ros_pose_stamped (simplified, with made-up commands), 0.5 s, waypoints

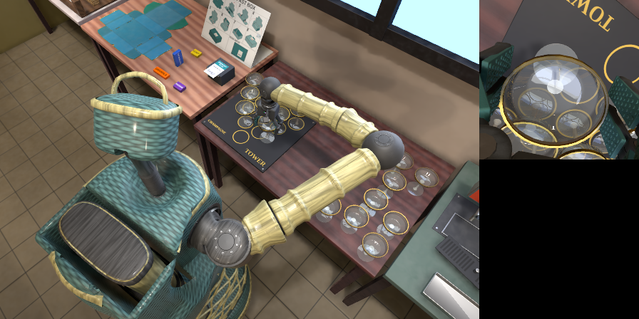R 641 8 169, -2 0 -100, -13 99 1, 91. Base. Camera -116 -419 1279, 42 33 -85, 57 -82 -3
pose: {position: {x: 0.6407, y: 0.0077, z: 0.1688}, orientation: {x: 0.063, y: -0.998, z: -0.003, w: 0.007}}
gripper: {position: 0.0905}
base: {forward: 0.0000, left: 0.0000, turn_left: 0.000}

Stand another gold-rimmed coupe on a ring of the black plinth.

pose: {position: {x: 0.6737, y: 0.0692, z: 0.1499}, orientation: {x: 0.174, y: -0.985, z: -0.005, w: 0.002}}
gripper: {position: 0.0808}
base: {forward: -0.0002, left: 0.0000, turn_left: 0.000}
